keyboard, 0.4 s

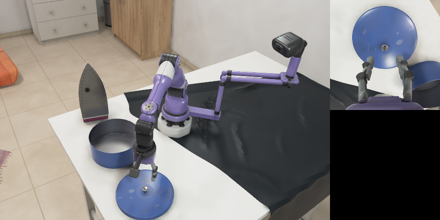R -35 757 631, 0 100 0, -98 0 21, 47. Camera 1716, 2 61 79, 100 -4 0

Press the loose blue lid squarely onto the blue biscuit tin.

> a1 f20 s1 x1
